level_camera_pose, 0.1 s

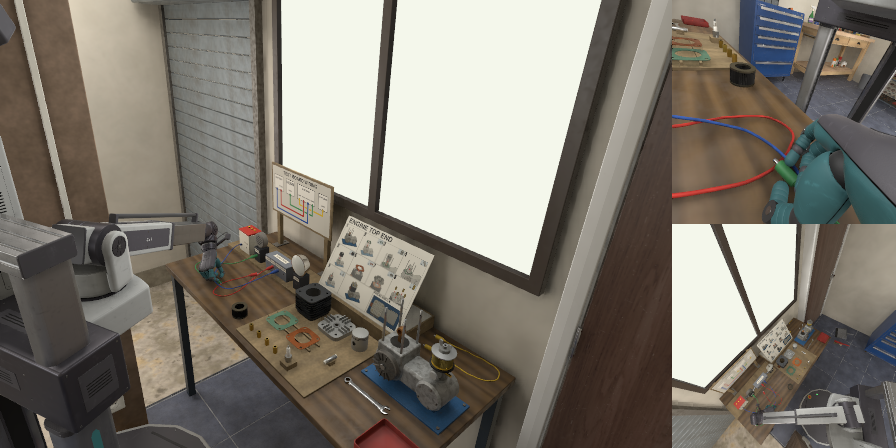R -448 962 1538, 41 90 -11, -18 -4 -98, 6, tips 18 30 104, 18 66 105, 6 36 87, -9 32 78, -18 32 70. Base. Camera 1729, 2 40 91, 100 -4 0
R388741634541590489482496402006t500500500i500500500m500500500r500500500l500500500 B500500500

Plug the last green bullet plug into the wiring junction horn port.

R389741637542590491486496401005r500500499l500500501
